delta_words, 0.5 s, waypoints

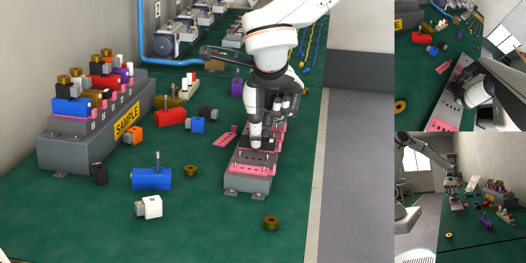R 135 463 988, -2 100 -1, 27 2 96, 22, tips 21 45 176, 34 89 178, 9 89 177, -14 61 79, -31 59 72. Base. Camera 517, 1 41 91, 100 -2 0

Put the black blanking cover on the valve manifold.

R right 1 down 3 tipaway 0 close 15t504535487i497482494m499484494r500500500l501500501 B500500500
